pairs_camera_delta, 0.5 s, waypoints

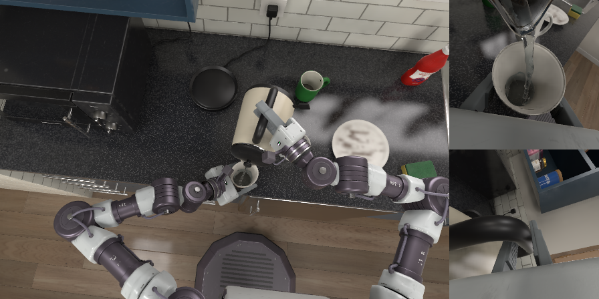R 82 -113 776, -62 -75 23, 6 -34 -94, 23. L 74 84 999, 74 -22 64, 45 86 -23, 74. Camera 1045, 0 -26 -97

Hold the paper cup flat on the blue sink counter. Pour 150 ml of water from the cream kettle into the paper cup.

R: position x=+0 y=+0 z=-3 rotation rx=+0.8 ry=+0.3 rz=-0.1 grip=-22 | L: position x=+0 y=+1 z=+0 grip=-1
